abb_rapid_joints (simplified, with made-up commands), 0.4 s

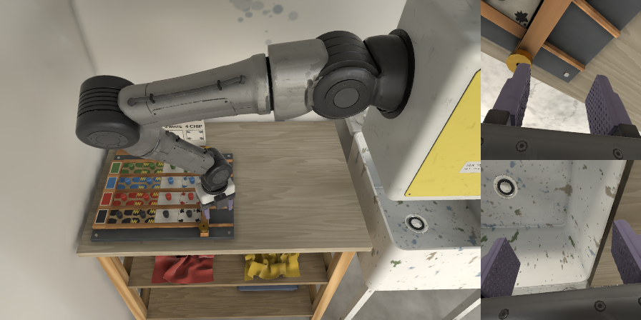R joints -18 23 -20 140 23 -110 22, 221 -185 1028, -2 14 -99, -24 96 13, 94. L joints 0 82 -68 117 34 -40 -95, 161 445 921, 0 0 -100, 42 -91 0, 57. Torso joints 581. Base. Camera -408 394 1743, 67 -2 -74, -2 -100 0
T_ROB_R: MoveAbsJ [-18.0,23.4,-20.2,139.7,23.0,-109.5,22.0], v10, fine, tool0;
T_ROB_R: g_MoveTo 94.0;
T_ROB_L: MoveAbsJ [-0.4,82.2,-68.4,117.0,33.8,-40.4,-95.1], v10, fine, tool0;
T_ROB_L: g_MoveTo 57.5;
Set_torso [580.5];
Set_base [0.0,0.0,0.0];

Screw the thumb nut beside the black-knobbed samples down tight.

T_ROB_L: MoveAbsJ [6.5,74.9,-65.0,122.7,37.6,-56.7,-95.4], v300, fine, tool0;
T_ROB_L: g_MoveTo 85.0;
Set_base [0.0,-0.2,0.0];
